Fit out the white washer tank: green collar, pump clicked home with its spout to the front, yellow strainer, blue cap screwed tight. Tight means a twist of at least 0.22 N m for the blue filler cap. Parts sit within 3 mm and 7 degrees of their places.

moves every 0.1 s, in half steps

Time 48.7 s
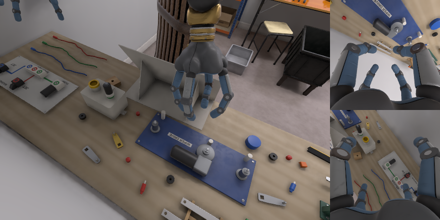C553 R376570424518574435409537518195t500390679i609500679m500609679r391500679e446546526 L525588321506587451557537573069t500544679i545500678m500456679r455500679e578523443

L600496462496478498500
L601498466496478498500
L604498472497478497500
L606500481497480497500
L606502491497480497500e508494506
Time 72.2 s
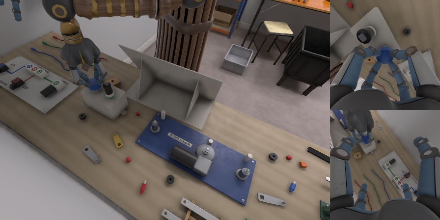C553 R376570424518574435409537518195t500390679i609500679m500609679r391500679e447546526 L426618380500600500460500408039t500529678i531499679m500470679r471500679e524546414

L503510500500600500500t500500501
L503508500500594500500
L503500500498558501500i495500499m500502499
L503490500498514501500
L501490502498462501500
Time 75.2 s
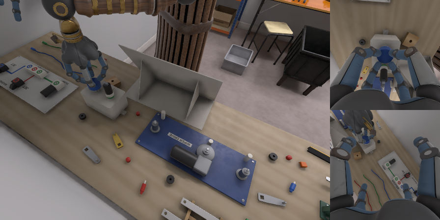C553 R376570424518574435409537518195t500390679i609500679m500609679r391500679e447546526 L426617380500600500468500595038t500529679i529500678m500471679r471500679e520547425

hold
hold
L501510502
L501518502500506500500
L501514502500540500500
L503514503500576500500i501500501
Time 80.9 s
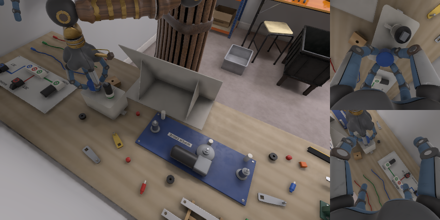C553 R376570424518574435409537518195t500390679i609500679m500609679r391500679e447546526 L426622380500600500561500421053t500536679i536500679m500464679r464500679e523546418

Lt500498499i497500499m500502499r503500499
Lt500494497i490500495m500509496r509500496
Lt500489495i484500492m500515493r516500493
L501498502t500487494i482500491m500517492r518500491
Li482500492r517500492
hold
Lt500489495
Lr517501493
L501496502500504500500
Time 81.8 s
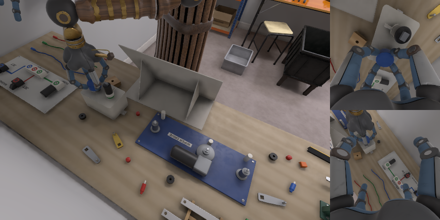C553 R376570424518574435409537518195t500390679i609500679m500609679r391500679e447546526 L426622380500600500561500421049t500534678i534499678m500465678r466499678e523546418

L501496502500526500500
L501496502500554500500
L501496502500568500500e501500486
L501496502500570500500i483502492m502516493r517499492
L501496502500570500500
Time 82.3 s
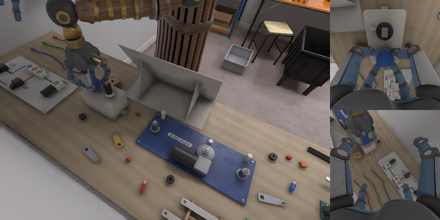C553 R376570424518574435409537518195t500390679i609500679m500609679r391500679e447546526 L426622380500600500518500402049t500534678i534496678m496465678r465503678e524546416

L501496502500566500500i483506493m506516493r517495492
L501496502500544500500i483511493m509516493r516491493
Li483515493m511516493r516488493
Li483517492m512516493r515486493
hold
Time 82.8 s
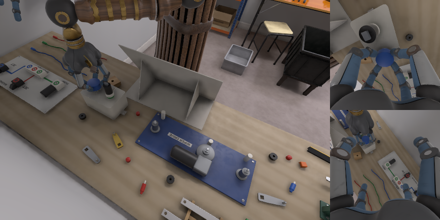C553 R376570424518574435409537518195t500390679i609500679m500609679r391500679e447546526 L426622380500600500487500401049t500535678i535493678m494466678r466502678e524546415

Lt500490496i485511494m507513495r513495495
Lt500496498i494504498m504505498r505499498
L503498500498502501500t500500499i500499500m500499500r500503500
L503498500498500501500t500501500i501499500m500499500r499503500
Lt500501500i502500500m500498500r499502500
Lt500502500i502501500m500498500r498501500
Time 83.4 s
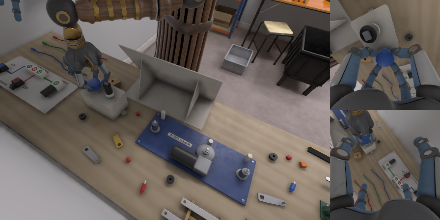C553 R376570424518574435409537518195t500390679i609500679m500609679r391500679e447546526 L426622380500600500488500401054t500537679i537492679m494463678r464503679e524546415

Lt500505500i506502500m501495500r495500500
Lt500506500i507504500m504493500r493498500
L501496502i505505500m505495500
L500480503i503505500r497497500
L500460503498500501500t500501500
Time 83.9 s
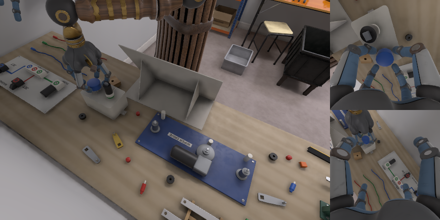C553 R376570424518574435409537518195t500390679i609500679m500609679r391500679e447546526 L426620380500600500488499401066t500543679i543497679m498457678r457501679e525546415

L492438496496500508500i500502500m501499500
L481422490491498518500
L471414487487498526500i500501500
L466412484486498530500r499500500
L462412482484498531500
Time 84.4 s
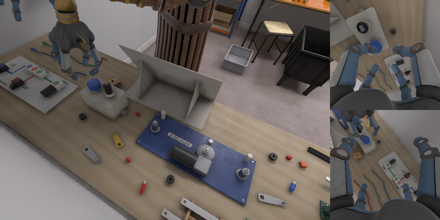C553 R376570424518574435409537518195t500390679i609500679m500609679r391500679e447546526 L419599376482598490490488401068t500544679i544500679m499456678r457500679e531545414

L459414482484498534500
L459416482484498534500
L461416480486498530500
L465428482488500523500
L470442486493500516500
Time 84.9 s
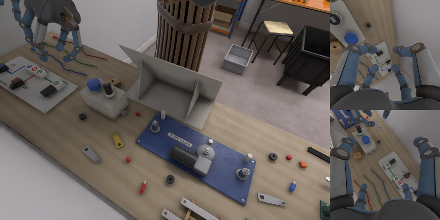C553 R376570424518574435409537518195t500390679i609500679m500609679r391500679e447546526 L408577370457587477496473404068t500544679i544500679m499456678r456500679e534544414

L478462489496500508500
L485478494
L493490498
hold
hold
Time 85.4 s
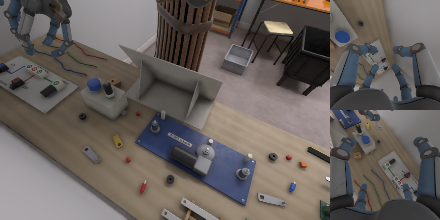C553 R376570424518574435409537518195t500390679i609500679m500609679r391500679e447546526 L404571368454585476497471404068t500544679i544500679m499456678r456500679e530545415

L503498503
hold
hold
hold
hold
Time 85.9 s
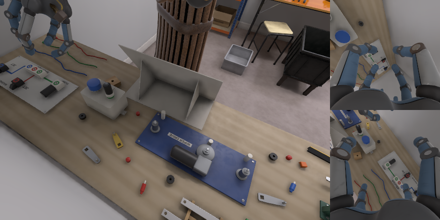C553 R376570424518574435409537518195t500390679i609500679m500609679r391500679e447546526 L404571368454585476497471404068t500544679i544500679m499456678r456500679e530545415

L501498502
hold
hold
hold
hold
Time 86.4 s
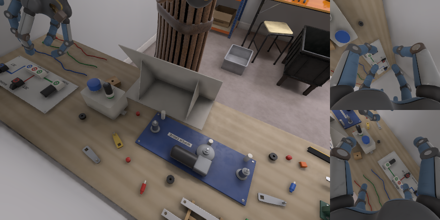C553 R376570424518574435409537518195t500390679i609500679m500609679r391500679e447546526 L404571368454585476497471404068t500544679i544500679m499456678r456500679e530545415

done
